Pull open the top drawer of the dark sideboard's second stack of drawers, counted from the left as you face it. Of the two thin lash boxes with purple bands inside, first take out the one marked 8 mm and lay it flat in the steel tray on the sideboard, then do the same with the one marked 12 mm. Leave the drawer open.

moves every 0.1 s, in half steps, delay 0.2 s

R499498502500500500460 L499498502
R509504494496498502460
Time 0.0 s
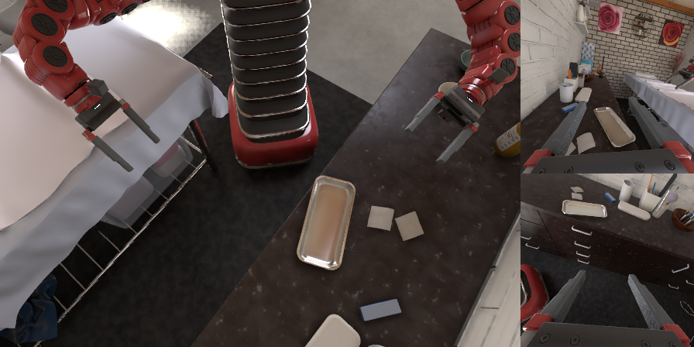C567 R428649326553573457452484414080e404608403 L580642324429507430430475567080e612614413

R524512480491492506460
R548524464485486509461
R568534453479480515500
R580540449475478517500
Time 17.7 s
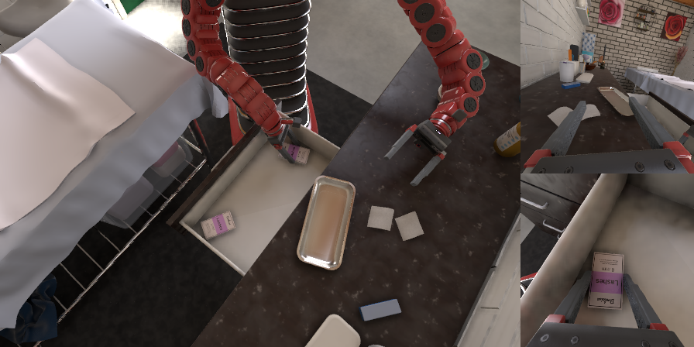C567 R521733367546587484468499405059e456673415 L580675324429507429430475567080e611648413

hold
R491476504
R481452504499504497500
R477422499494516494500
R475408494494526491500e483482534
R484400480491534487500e488480526
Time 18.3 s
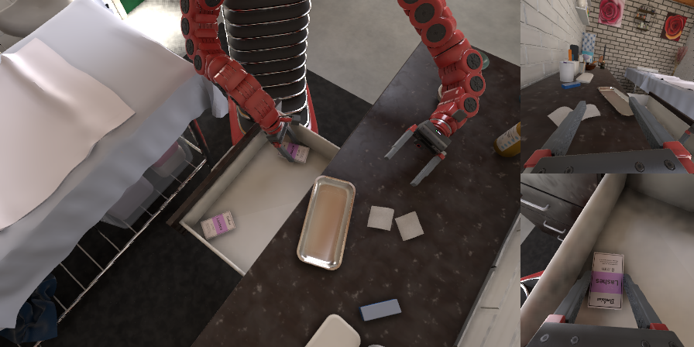C567 R520729367546587483467499406059e454671416 L580675324429507430430475567080e611648413

R492400467492538486500e490476508
R501408458492542486500e492470486
R508414450495542485500e498468470
R516420444497542486500e508464453
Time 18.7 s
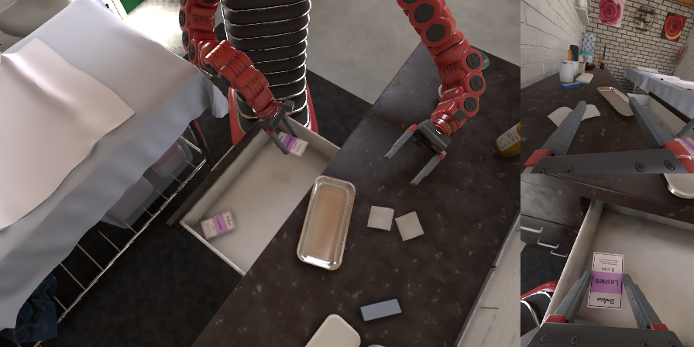C567 R516711364547582469449497414059e451667421 L580675324429507430430475567080e611648413

R522426438499542487500e517462440
R525436433500542488500e525460433
R529442431501542487500e533458429
R531448428503542488500e541456427
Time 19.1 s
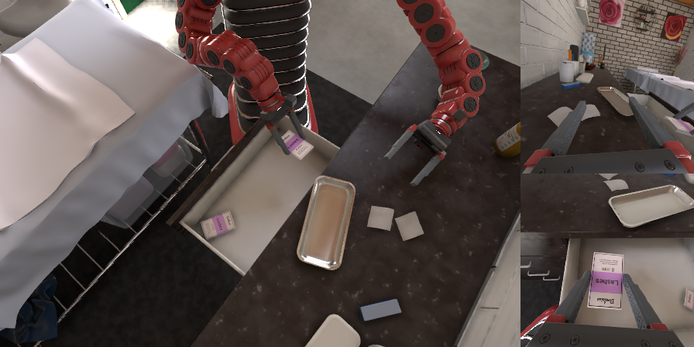C567 R519696354543578455427500431059e452661413 L580675324429507430430475567080e611648413

R533454429505542489500e549452427
R536460428504542490500e556448429
R535468430505542492500e563446433
R535474432507542493500e571448440 Le504496498
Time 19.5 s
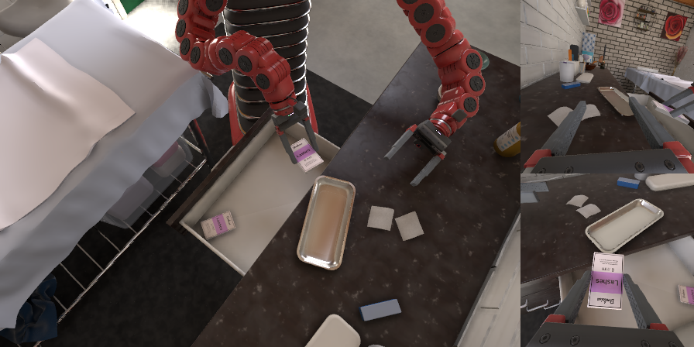C567 R525687340536576446412509453059e460653399 L580675324429507429430475567080e611648413

R533480436510542492500e579452450
R533482440511542493500
R528490444512542496500
R525498452513542499500e598470479 Le498502499
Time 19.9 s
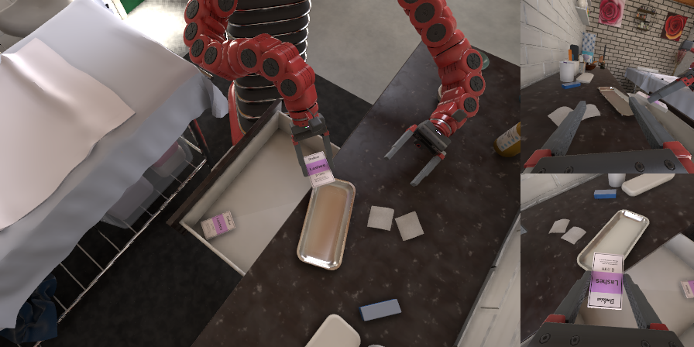C567 R531683328526577442404515476059e472643388 L580675324430507429430475567080e611648413

R522504457513540499500e600468487 Le497502501
R518504464512538500500
R511506471509534501500
R507508485508524503500
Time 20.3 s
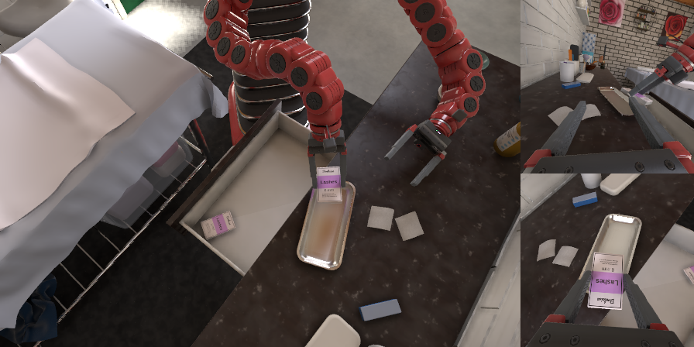C567 R538682316512583445402519507059e491637383 L580675324430507429430475567080e611648414

R503506495503516502500
R497504501502508504500
R497502501502504501500
R497500501502502501500
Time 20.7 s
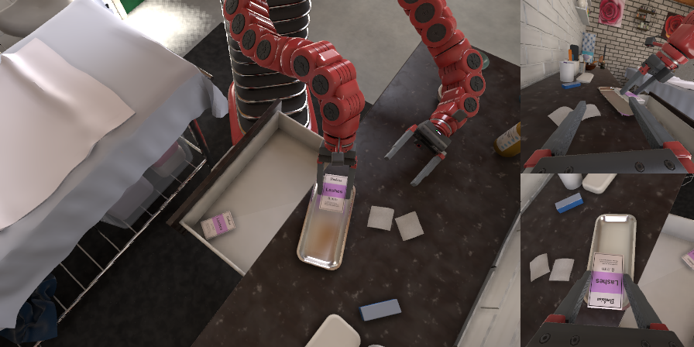C567 R540684312502586449405518526059e505633383 L580675324429507429430475567080e611648413

hold
hold
hold
hold
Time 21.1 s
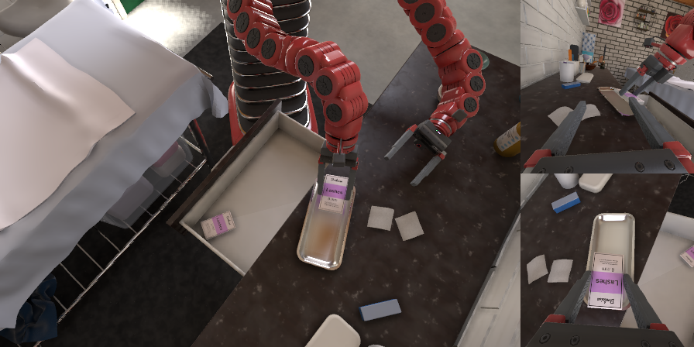C567 R540684312500586449405517528059e507632383 L580675324429507429430475567080e611648413

hold
R494496501
hold
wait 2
R497512493
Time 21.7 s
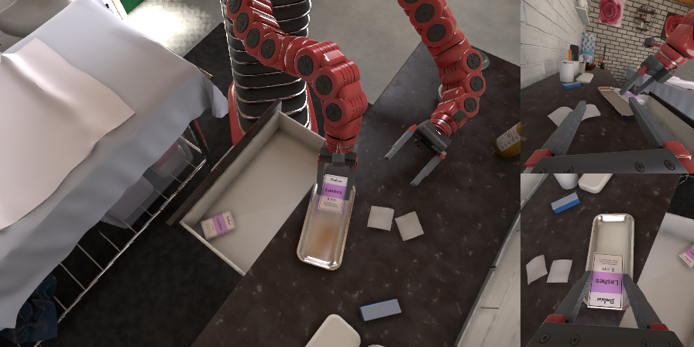C567 R539684312500586449405517528059e506632383 L580675324429507430430475567080e611648413

R494526487
R495534485
R496532488498500499500
R495530492
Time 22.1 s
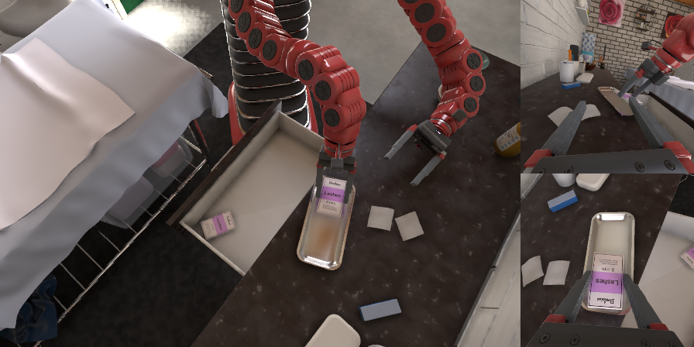C567 R539687310500586450405516528059e507633383 L580675324429507429430475567080e611648413

R499524494
hold
R499504502
hold
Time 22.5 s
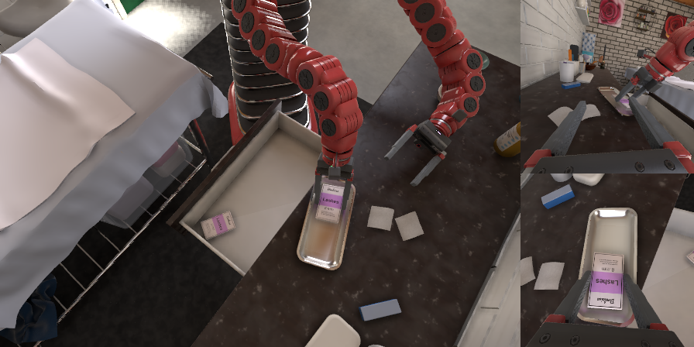C567 R539693308500586449405517528059e509635383 L580675324429507429430475567080e611648413

hold
hold
R497498501500500500510
R497498501500500500508
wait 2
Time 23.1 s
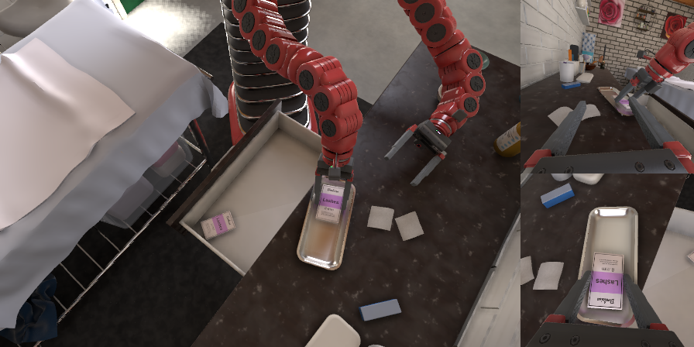C567 R539693308500586449405517528059e509635383 L580675324429507430430475567080e611648413

R499498502
R500498500
R501488503
R500470507
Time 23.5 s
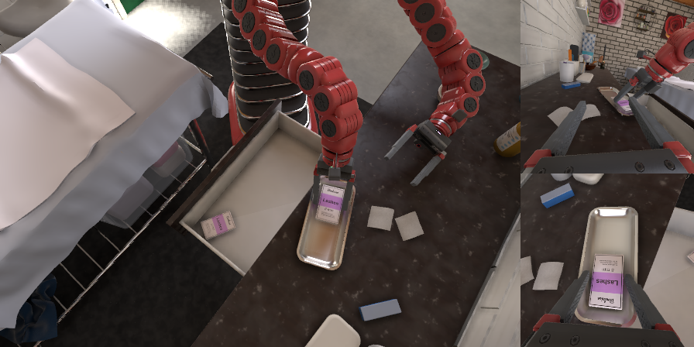C567 R539693308500586449405517528067e509635383 L580675324429507430430475567080e611648413

R497454512
R493446515
R494450513
R493462512
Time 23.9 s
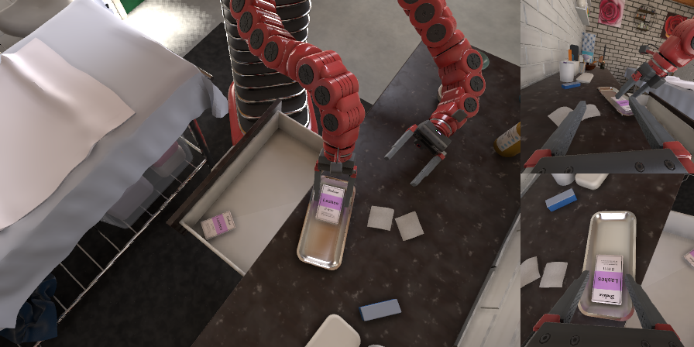C567 R539688309500586449405517528067e508634383 L580675324429507430430475567080e611648413

R495472508
R496482507
R495488504
hold
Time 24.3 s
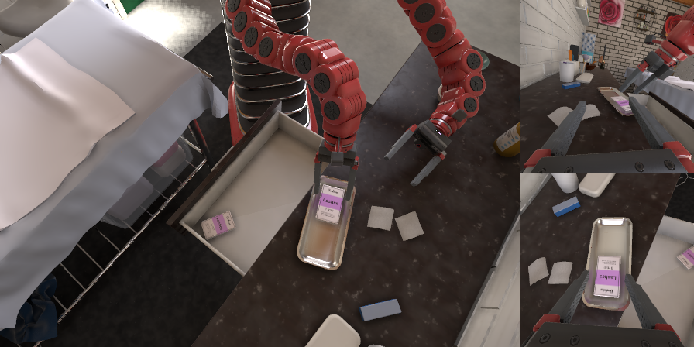C567 R538681311500586449405517528067e505631383 L580675324429507430430475567080e611648413

hold
hold
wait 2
R506476494498498496500 L497496505495506497500
R514450485494494494500 L494494510488512493500
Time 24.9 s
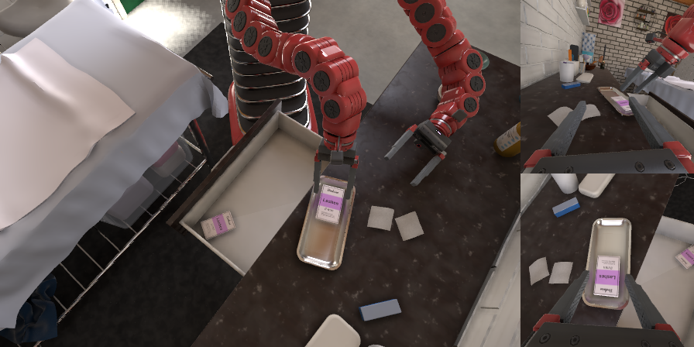C567 R538681311500586449405517528067e505630382 L580675324429507430430475567080e611648413

R517418477492488490500 L481494512481518488500
R514398474489486488500 L461492509477522483500
R508382469488486485500e477456469 L430490503477526481500
R503376469488488485500e478456467 L403488493478526479500
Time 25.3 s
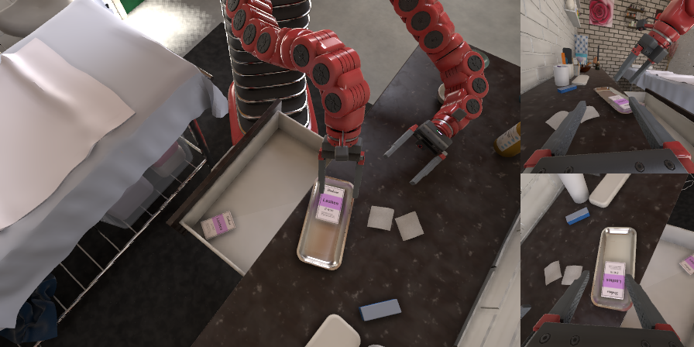C567 R541670308506584447405521522067e505627381 L579675325424506435435484574080e610650411

R498374470490488486500 L384488486482522479500
R495374471490488486500 L378488480485518479500
R493374474491488485500 L377488477488514481500
R492372476489490484500 L377490474493512481500
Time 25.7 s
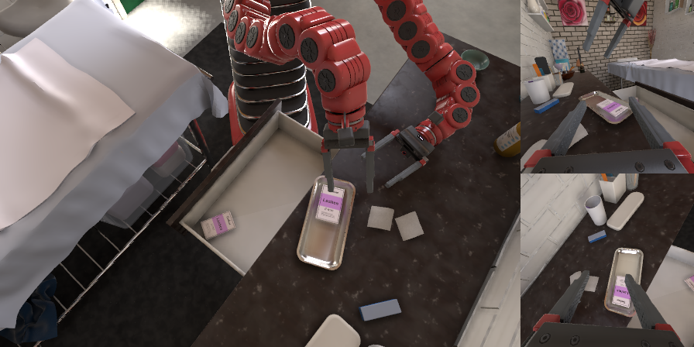C567 R542648302518579441406531513067e500618376 L561673323416509446446503584080e602652405

R490374475490490486500 L377492474496510483500
R490374475490490486500 L378490473498508485500
R487374475490492486500 L378492473500506486500
R486374477489492484500 L378494475501506484500
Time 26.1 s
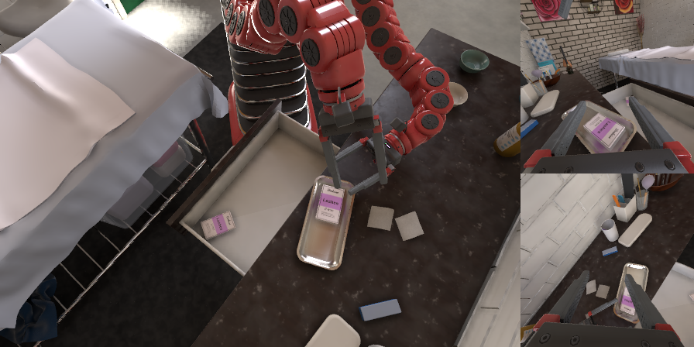C567 R540624297529573438409540504067e497606372 L538672318413517453455512588080e584653397

R486374477489492484500 L376494476502504485500
R486374477488492485500 L379496474502504485500
R491374480488494485500 L378496475505502484500
R493382481488496485500 L381500479508502484500
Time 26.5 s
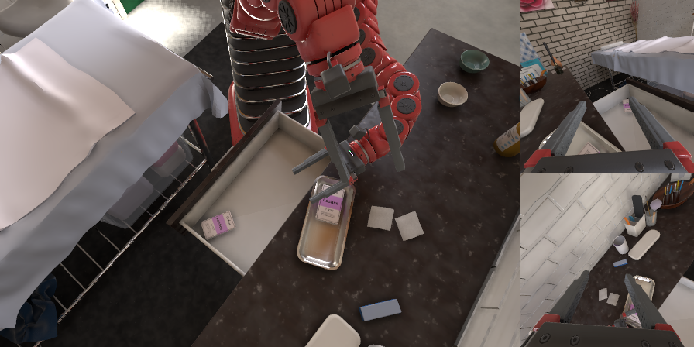C567 R538601292540565436413549496067e495592368 L515671313413526457460516590080e566650391

R497404486491500487500e513442499 L379498478510500485500e427474470
R500430493492502490500 L380502481510500485500e440470464
R501462498 L376502483512500484500e447458457
L379506485517498485500e459442448
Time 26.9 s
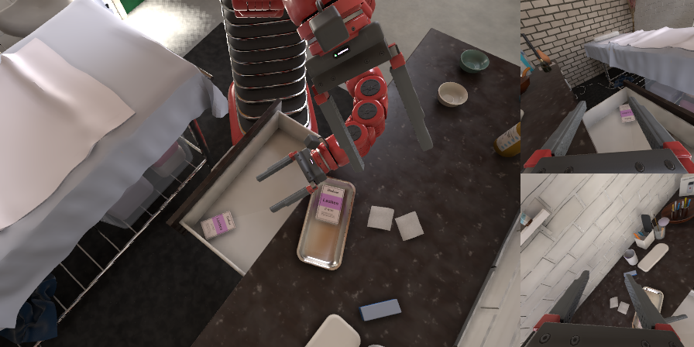C567 R537581289546558433418556491067e497579366 L493671308415536461464514592080e553644386

R499494502498500499500 L384510493521496485500e459434446
L393514497521494485500e450434447
L413512502519494488500e451446455
L437508506517494492500
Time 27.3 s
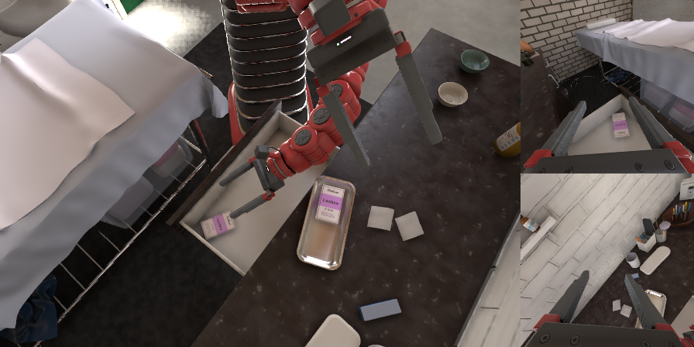C567 R537578288547556431419557491067e498577367 L470673306419548466465507593080e544635377

L471506505
L490500501505498496500
hold
hold
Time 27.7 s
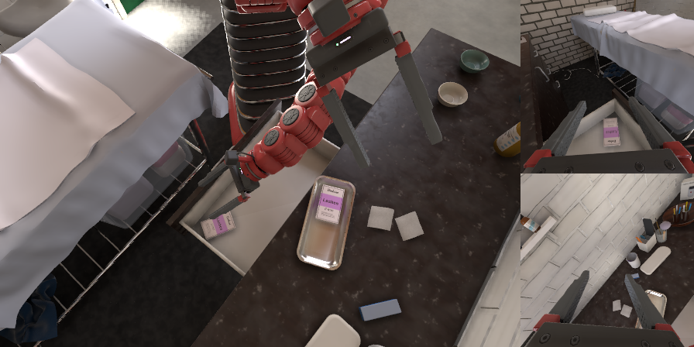C567 R537578288547555431419557490067e498577367 L459675306422555469463500593080e536627371

hold
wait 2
R502498504 L502496504
L501496506
R502498504
